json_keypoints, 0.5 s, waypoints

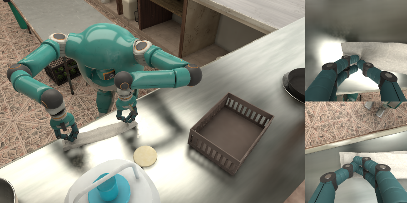R 566 -7 29, -1 0 -100, -57 82 0, 0, tips 0 -3 145, 12 2 147, -12 4 147. L 428 217 28, -1 0 -100, 58 -81 -1, 0, tips 0 10 145, 12 -2 146, -12 -2 146. Camera 1063 427 816, -69 -11 -71, -15 99 0
{"right": {"points": [567.6, -6.4, 148.5, 572.2, -14.8, 28.5, 560.7, 1.6, 28.6], "thumb": [0.0, -3.1, 145.3], "index": [11.5, 2.5, 146.7], "middle": [-11.5, 4.0, 147.3]}, "left": {"points": [429.3, 216.8, 147.6, 433.9, 208.7, 27.5, 422.3, 225.0, 27.6], "thumb": [0.0, 10.2, 145.4], "index": [11.5, -2.0, 146.4], "middle": [-11.5, -2.5, 145.8]}}

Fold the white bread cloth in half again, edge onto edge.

{"right": {"points": [567.8, -6.7, 148.5, 577.4, -22.4, 28.5, 555.9, 8.4, 28.6], "thumb": [0.0, -18.8, 145.8], "index": [11.5, 18.3, 146.4], "middle": [-11.5, 18.3, 146.8]}, "left": {"points": [429.6, 217.1, 147.9, 440.9, 199.8, 27.8, 416.0, 234.6, 28.1], "thumb": [0.0, 21.9, 146.1], "index": [11.5, -20.0, 147.1], "middle": [-11.5, -20.7, 147.0]}}
